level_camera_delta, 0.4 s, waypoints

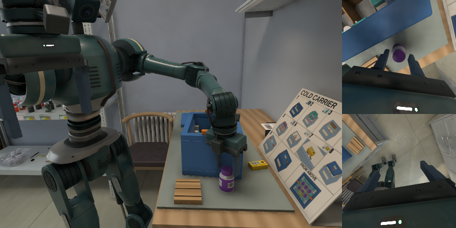R -191 96 316, 0 100 0, -49 0 -87, 110. L 154 359 554, 11 99 9, 63 0 -77, 52. Base. Camera 445, -2 31 95, 100 5 0

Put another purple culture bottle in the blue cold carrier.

R500500500 L500506500500500500448 B500500500
